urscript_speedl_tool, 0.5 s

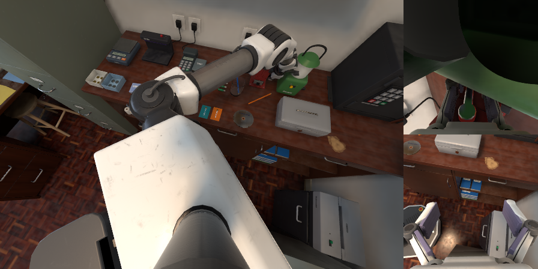R 552 386 -131, 11 63 77, 99 -7 -9, 96. L 437 661 649, 13 87 48, -25 50 -83, 17. Camera 707, 0 93 36, 100 0 0

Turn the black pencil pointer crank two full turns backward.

speedl(in_tool([0.000, -0.001, -0.001, 0.00, 0.00, 0.00]), a=5) # right
rq_move(0) # right
speedl(in_tool([-0.001, -0.080, -0.075, -0.01, 0.00, 0.00]), a=5) # left
rq_move(218) # left
